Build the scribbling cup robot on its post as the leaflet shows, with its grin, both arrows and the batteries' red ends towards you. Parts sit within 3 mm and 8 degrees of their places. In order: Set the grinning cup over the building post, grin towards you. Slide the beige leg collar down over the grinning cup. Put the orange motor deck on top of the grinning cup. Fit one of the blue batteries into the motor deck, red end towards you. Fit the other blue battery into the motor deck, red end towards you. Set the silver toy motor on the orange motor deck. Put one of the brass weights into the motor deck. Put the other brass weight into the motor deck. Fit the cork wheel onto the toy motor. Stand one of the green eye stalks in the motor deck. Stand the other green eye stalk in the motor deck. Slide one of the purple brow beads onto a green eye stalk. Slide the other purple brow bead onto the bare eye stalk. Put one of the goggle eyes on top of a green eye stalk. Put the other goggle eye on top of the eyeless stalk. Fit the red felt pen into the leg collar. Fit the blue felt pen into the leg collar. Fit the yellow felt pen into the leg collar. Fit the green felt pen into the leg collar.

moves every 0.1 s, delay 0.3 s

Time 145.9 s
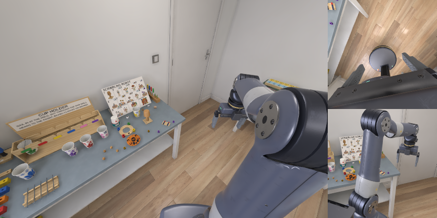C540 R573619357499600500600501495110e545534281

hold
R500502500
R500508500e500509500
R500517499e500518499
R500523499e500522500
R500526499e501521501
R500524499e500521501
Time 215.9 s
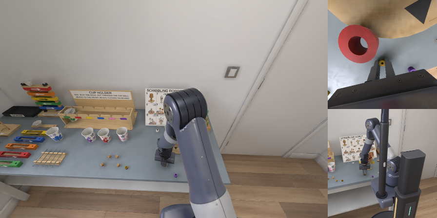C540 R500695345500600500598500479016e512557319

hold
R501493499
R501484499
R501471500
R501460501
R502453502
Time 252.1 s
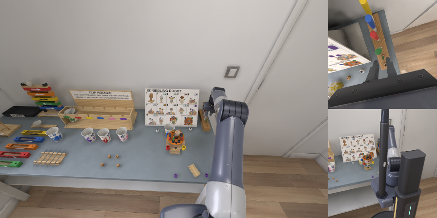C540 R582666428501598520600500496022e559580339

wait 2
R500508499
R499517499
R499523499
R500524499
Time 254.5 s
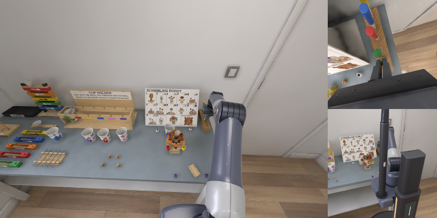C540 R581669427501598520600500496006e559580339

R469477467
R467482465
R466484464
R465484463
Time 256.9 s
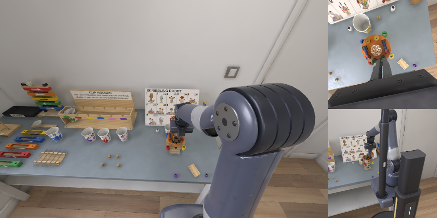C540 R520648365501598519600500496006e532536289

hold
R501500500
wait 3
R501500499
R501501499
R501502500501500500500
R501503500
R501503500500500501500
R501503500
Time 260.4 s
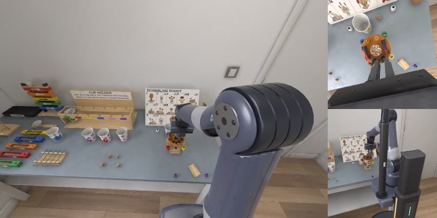C540 R521644365501598520600500496015e533536287

R519500482494498500500
R526515477493497500500
R529525474492496500500
R531529472491496500500
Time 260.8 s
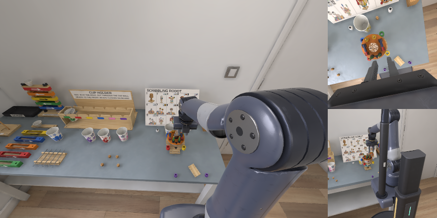C540 R527641359500599513600500499032e535534282

R532530471490496499500
R532530471490496499500
R532531472491496499500
R533531472491496499500
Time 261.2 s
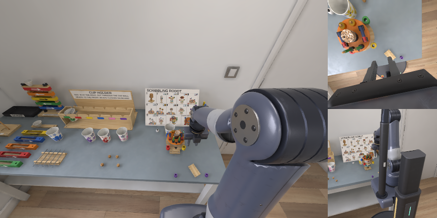C540 R539652348500600502600500504032e538535285

R531530472491496499500
R529534474492497499500
R524537479493497498500
R516538485495498499500
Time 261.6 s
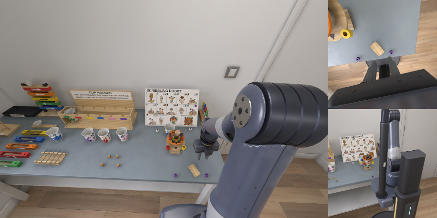C540 R554667335501599487599501510032e543538294

R508535493498499499500
R503527497
R501518499
R500508500500500500500
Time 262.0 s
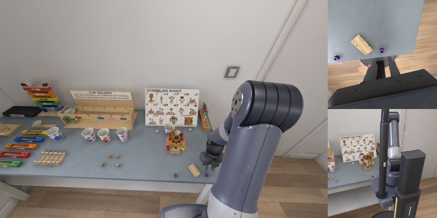C540 R560683329502598481599500513032e550546309

hold
hold
hold
R500505499
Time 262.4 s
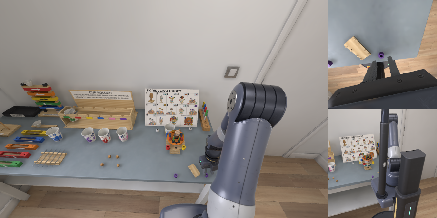C540 R560686329503598481599500513032e551549313

R500511499
R500515500
R500516500
R500512500
R500507500
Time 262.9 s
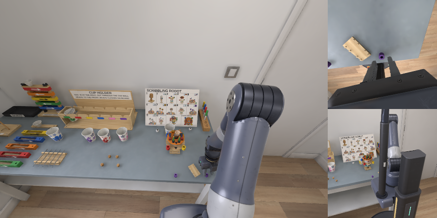C540 R560689329503598480599500513032e552552317

hold
hold
R500500499500500500468
hold
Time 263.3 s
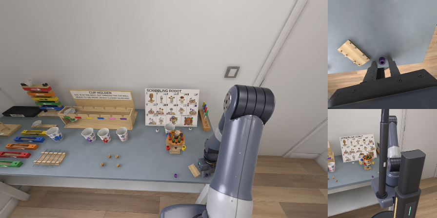C540 R560694329503598480599500513032e553555320

hold
hold
hold
hold
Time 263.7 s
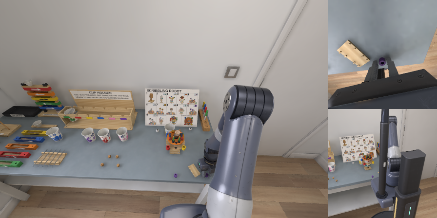C540 R560694329503598480599500513016e553555320

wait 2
R500492499
R500483500
R497472502
R493464504
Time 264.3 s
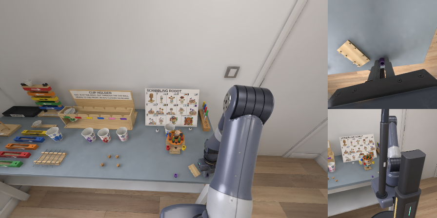C540 R560694329503598480599500513016e553554319

R486459510500501500500
R479459516500503500500
R473463520500503500500
R470467522500503500500
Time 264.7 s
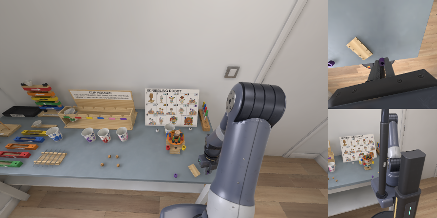C540 R556679332503598481599500512016e547545307

R468468524500504501500
R468469524500504501500
R469469523500503500500
R469468523500503500500
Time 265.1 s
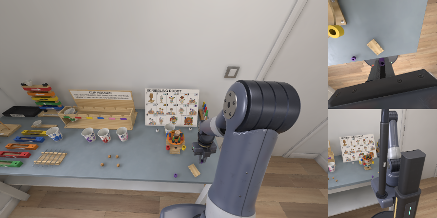C540 R544663342502598481600500507016e540540299

R468467524500504501500
R468469523500504501500
R469470523500503500500
R469472523500503500500
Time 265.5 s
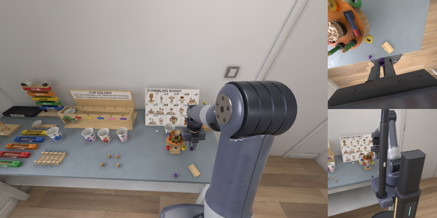C540 R530649352501598480600500502016e535539297

R474482520500503501500
R478493517500503501500
R485508511
R492518505
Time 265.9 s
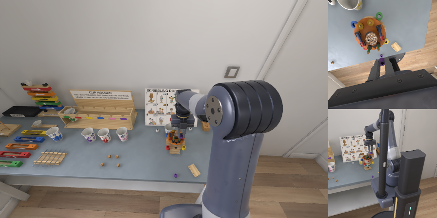C540 R518639361500598480600500498016e531541300

R497517502
R500510501501500500500
hold
R501500499
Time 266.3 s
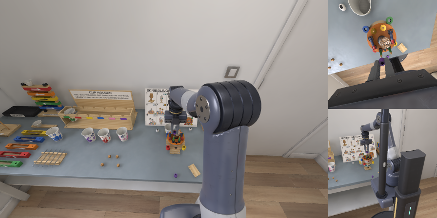C540 R512643365499598480600500496016e528544305

hold
hold
R501500498
R501501496
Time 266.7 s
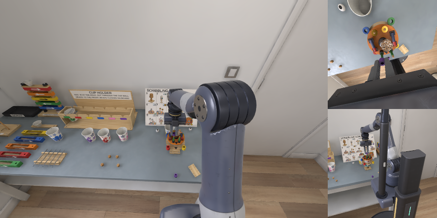C540 R512645365499598480600500496016e528544305

R501501496
R500501496
R500502498
R501503499
R501505499
